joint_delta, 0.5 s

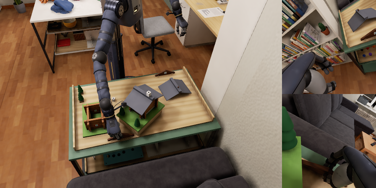R joints 0 51 19 39 65 -34 -3, 368 -770 52, 17 12 -98, 60 -80 1, 11, tips 15 32 124, 24 58 125, 6 59 125, -10 40 66, -21 39 60. L joints 52 73 -79 130 42 -46 39, 419 220 217, 0 0 -100, -86 51 0, 24, tips 15 -27 124, 24 -66 125, 6 -66 125, -10 -40 66, -21 -39 60. Torso joints 794. Base. Camera 761 -1305 1144, -28 61 -74, 91 42 -1

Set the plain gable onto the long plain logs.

R462512511551485484550489t501516494i499492497m499492497r500500497l500500497 L500501500501499501500501t500500500r500500500l501500499 B500500500
